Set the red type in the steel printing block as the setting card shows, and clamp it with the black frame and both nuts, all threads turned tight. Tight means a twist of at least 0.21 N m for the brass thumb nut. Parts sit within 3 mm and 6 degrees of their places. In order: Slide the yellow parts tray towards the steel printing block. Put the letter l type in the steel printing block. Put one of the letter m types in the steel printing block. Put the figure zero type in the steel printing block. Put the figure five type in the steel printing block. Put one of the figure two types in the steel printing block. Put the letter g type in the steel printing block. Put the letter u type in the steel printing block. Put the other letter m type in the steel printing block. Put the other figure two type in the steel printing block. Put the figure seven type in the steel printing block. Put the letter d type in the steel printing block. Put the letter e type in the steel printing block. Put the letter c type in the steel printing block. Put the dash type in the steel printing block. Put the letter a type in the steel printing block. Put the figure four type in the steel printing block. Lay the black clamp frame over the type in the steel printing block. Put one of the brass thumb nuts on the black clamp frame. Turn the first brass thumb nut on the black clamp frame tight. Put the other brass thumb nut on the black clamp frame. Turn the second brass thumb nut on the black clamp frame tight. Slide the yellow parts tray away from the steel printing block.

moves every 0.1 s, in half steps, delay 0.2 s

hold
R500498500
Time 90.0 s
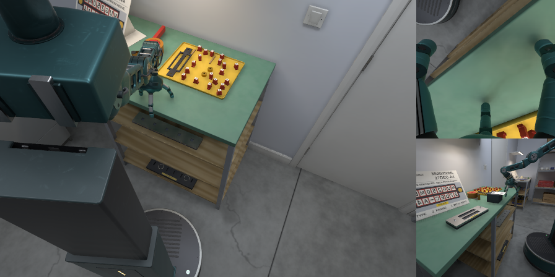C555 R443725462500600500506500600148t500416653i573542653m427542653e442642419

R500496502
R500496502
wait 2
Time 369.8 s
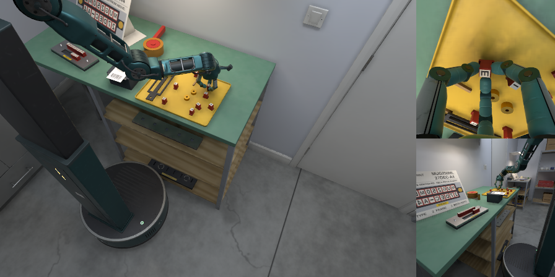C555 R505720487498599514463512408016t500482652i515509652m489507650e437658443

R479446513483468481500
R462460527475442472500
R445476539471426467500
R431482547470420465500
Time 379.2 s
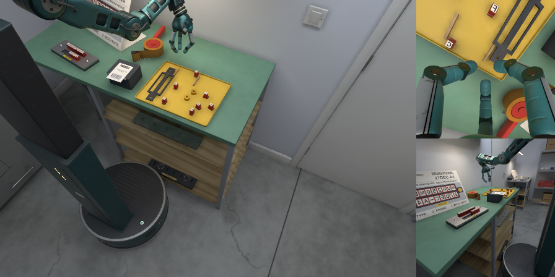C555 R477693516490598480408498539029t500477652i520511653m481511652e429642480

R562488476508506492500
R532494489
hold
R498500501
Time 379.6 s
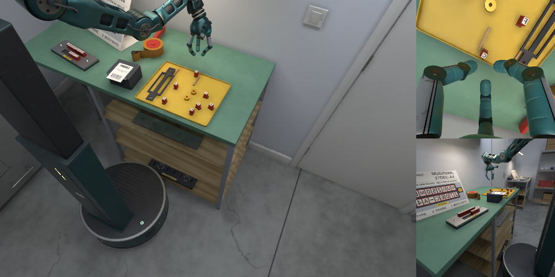C555 R494690509493599488411500545029t500477652i520511653m481511652e436639477

hold
hold
R500508500e500510500
R500524500e500526500
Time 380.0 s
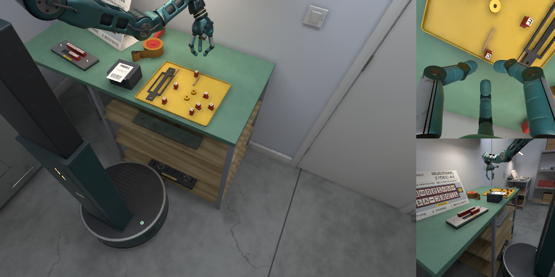C555 R494690510494599488411500545029t500477652i520511653m481511652e436639477

R500540500e500540500
R500550500e499544498
R500554500e499544498
R500548500e500542500
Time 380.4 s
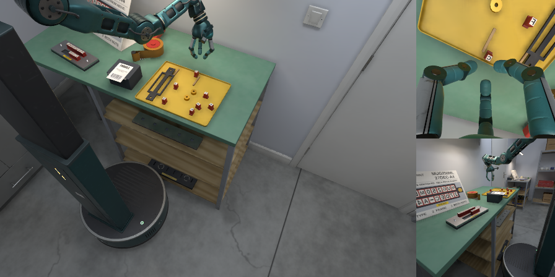C555 R494699509494599488411500545029t500477652i520511653m481511652e436647477

R500540500e500542500
R500536500e500542500
R500528500e500540500
R500514500e500524500
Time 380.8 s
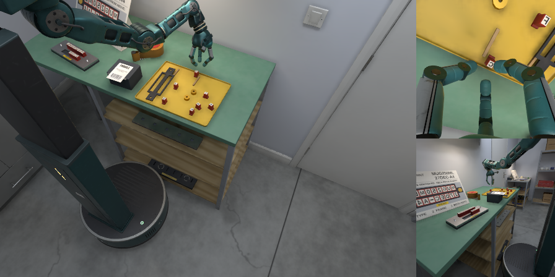C555 R494707509494599488411500545029t500477652i520511653m481511652e436656477

hold
hold
hold
hold
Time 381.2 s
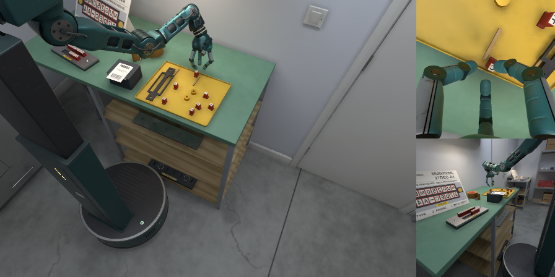C555 R494710509494599488411500545029t500477652i520511653m481511652e436659477

R492520506
R484540509
R486546508
R491540504
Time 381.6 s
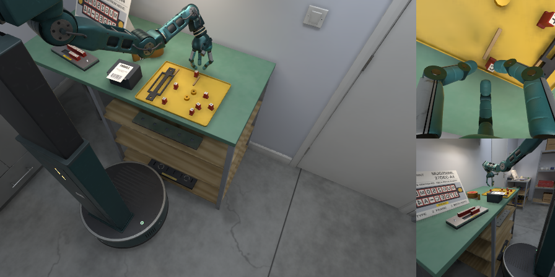C555 R493714510494599488411500545029t500477652i520511653m481511652e435660477

R494534502
R498526501
R500514500
hold
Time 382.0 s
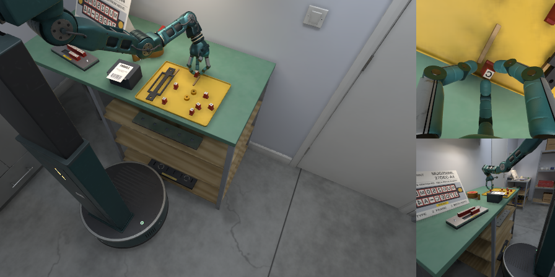C555 R491722511494599487411500545029t500477652i520511653m481511652e434660478

hold
hold
R500500500t500505500i495497499m505497500
Rt500511500m509495500
Ri495497500m504498500
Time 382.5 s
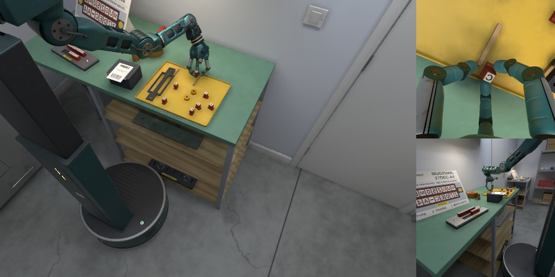C555 R491723511494599488411500545029t500477652i520511653m481511652e434660478

Rt500505500i501500500m500500499
Rt500500499i496498498m504498498
Rt500500499i494497497m507496497
Rt500501499
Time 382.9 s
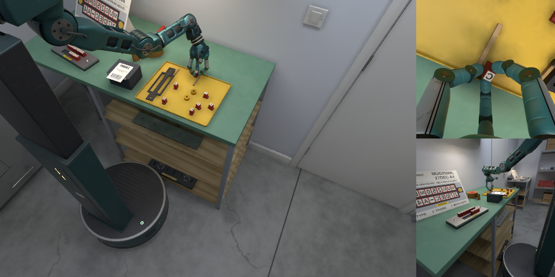C555 R491723511494599488411500545018t500487652i517510653m484509653e434660478

hold
hold
hold
hold
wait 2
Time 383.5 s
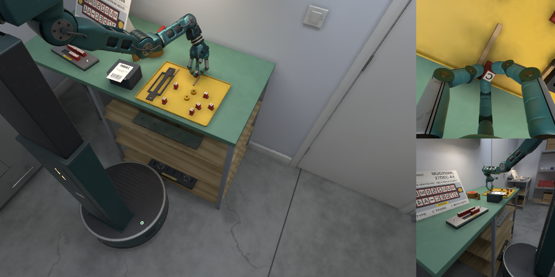C555 R491723511494599488411500545016t500487651i516510652m486508652e434660478

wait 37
R500492500
R500478500
R498460501504506498500
R495446504510514493500
R485448511522530486500
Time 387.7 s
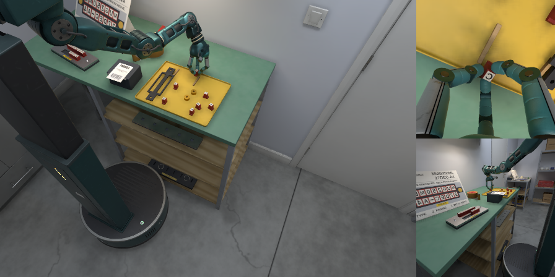C555 R491718511494599489411500547016t500487651i516510652m486508652e434661477

R470464521540552476500
R452478531554564473500
R435484541561564474500
R416486549565560479500
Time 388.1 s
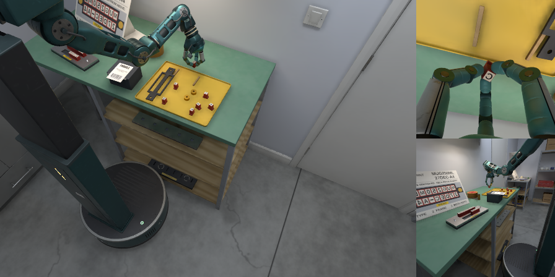C555 R486709516511598517432495573016t500487651i516510652m486508652e426671472

R398488552567554484500
R389488550568548491500
R383490547565542500500
R382490544560536509500
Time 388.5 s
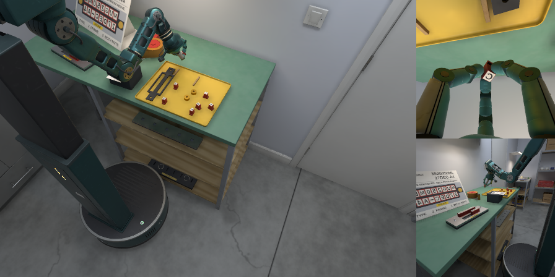C555 R465705528538577552464461585016t500488651i516510652m486508652e408684462

R380490540555532516500
R379492536551530522500
R377492533544528527500
R375492527537528532500
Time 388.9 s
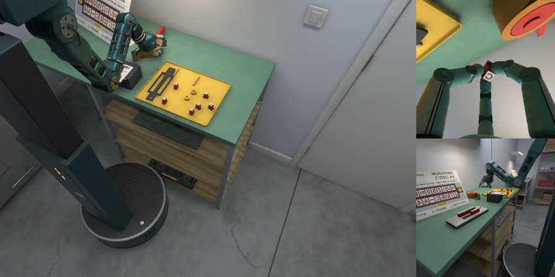C555 R439702537548555568491426567016t500488651i516510652m486508652e395689454

R373492524535526535500
R372494522529526538500
R373494519524526540500
R372496515518526542500
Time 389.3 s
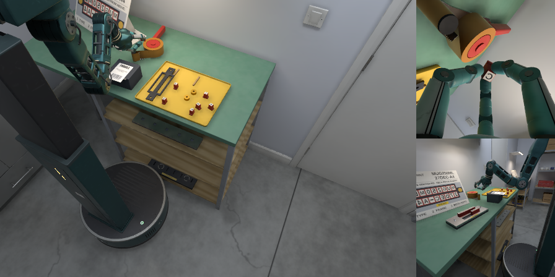C555 R411700542551549571524413544016t500488651i516510652m486508652e388690452

R371496514514526544500
R370496512512526545500
R371498509509528546500
R372500506503532549500
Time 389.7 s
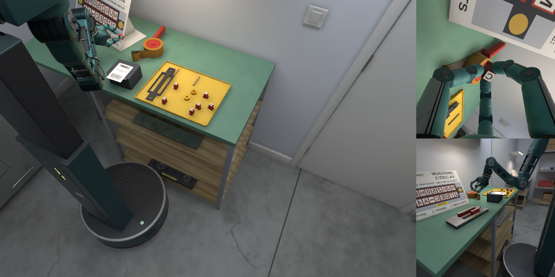C555 R380700544548559565562425522016t500488651i516510652m486508652e380688457

R372500505500534550500
R371500503496538552500
R372502500492542553500
R376506499488548557500
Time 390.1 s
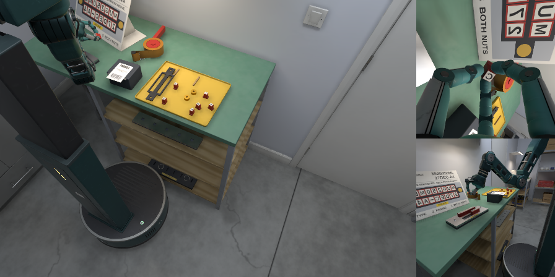C555 R355700544541573554586449504016t500488651i516510652m486508652e371684464

R380512499480556561500
R393516500473562559500
R413520500469564555500
R440526502471554545500
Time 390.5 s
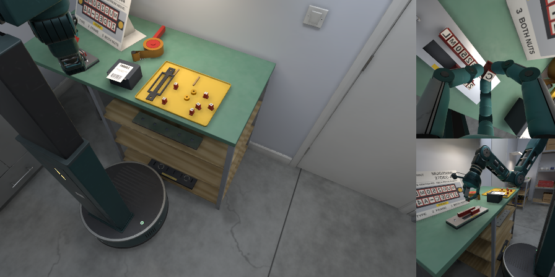C555 R329703543523593528594486469016t500488651i516510652m486508652e363677471

R469534504480538530500
R488528503489522515500
R496512502
hold
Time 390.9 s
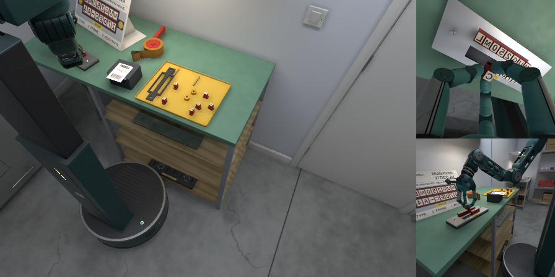C555 R320710542505600507582500442016t500488651i516510652m486508652e362675474

hold
hold
hold
R511510491504496500500
R520518481506492499500
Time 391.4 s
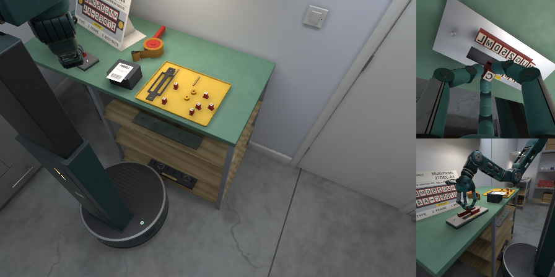C555 R319710542505600507582500442016t500488651i516510652m486508652e362675474

R517526484
R507528495
R500530500500500500500
R498528501
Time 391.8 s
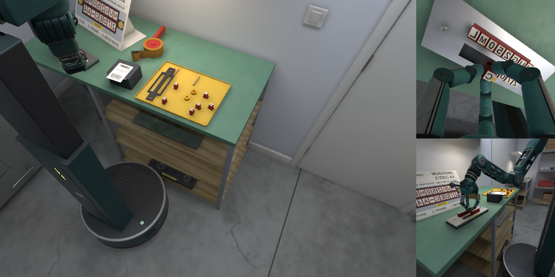C555 R322715540505599510584502445016t500488651i516510652m486508652e365679470

R500522500
R502514499
R504510498
R506510498
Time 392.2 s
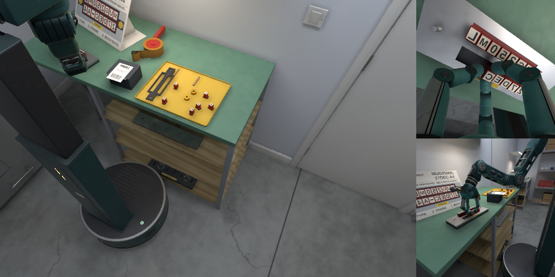C555 R322719540505599510584502446015t500488651i516509652m486508652e365680469

hold
hold
hold
hold
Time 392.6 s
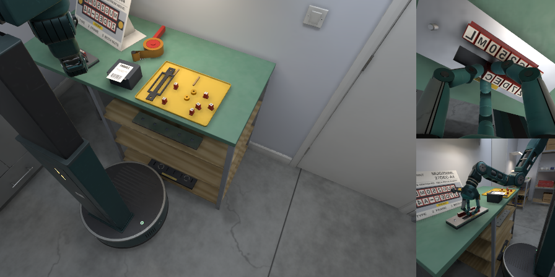C555 R323721540505599510584502445015t500488651i516509652m486508652e366680468

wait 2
Rt500499500m505497498
Rt500497501i498499499m502499499
R503500501t500493501i501500500m498501500
Rt500493501i502501500m497502500
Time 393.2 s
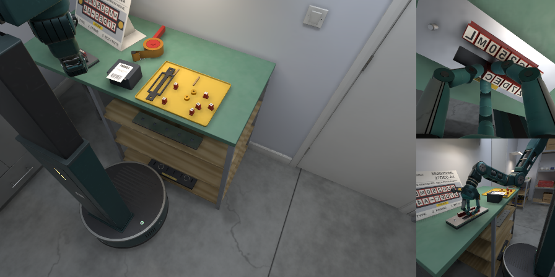C555 R323721539505599510584502445016t500487651i516509652m486508652e366680468

Rm497502500
hold
hold
R500500500i502501500
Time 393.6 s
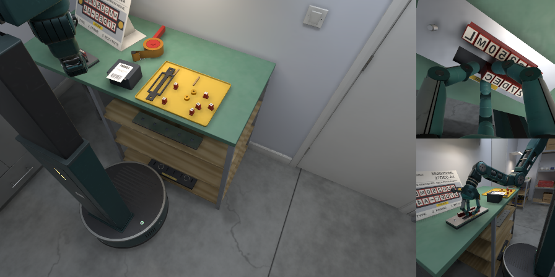C555 R323721540505599510584502445024t500480652i517510652m482510653e366680468

hold
Ri502501501
Ri502501501
R500492500t500498500i504502501m498501500
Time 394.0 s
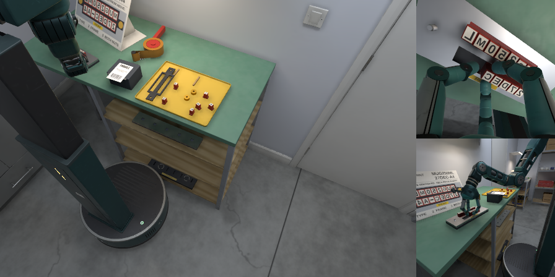C555 R323721540505599510584502445025t500479652i517510652m482511653e366680468

R500478500
R510460502499502503500i502501500
R532444504494506507500
R563444506491512508500i499499500
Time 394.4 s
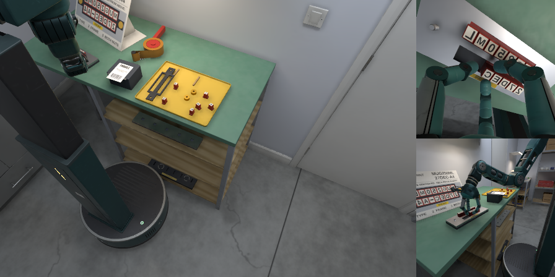C555 R323717540504599510584502445029t500478652i521512653m480511653e366680469

R600462510488518507500
R625482508484522504500
R634494504486524502500
R633500500489524500500
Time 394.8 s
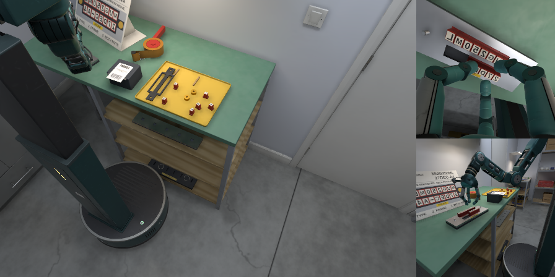C555 R340707541499600503577502436029t500478652i520512653m480512653e375680473

R631502496491524499500
R629502491492526497500
R631502486494528496500
R631502481494526496500
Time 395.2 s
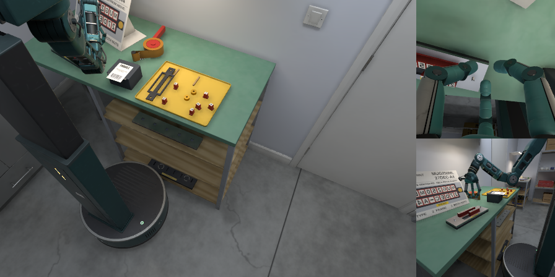C555 R373707540498600495562497421029t500478652i520511653m480512653e387682472

R630502479496526495500
R629502476496528495500
R626502470498528494500
R624500465498528494500
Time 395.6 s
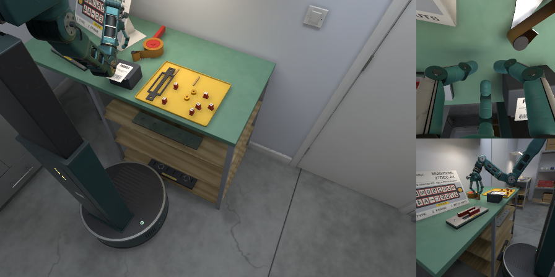C555 R402708535499600491544493410029t500478652i520511653m480512653e398683469

R624498458499528494500
R623498456499528494500
R620498451499528494500
R621496446501528491500
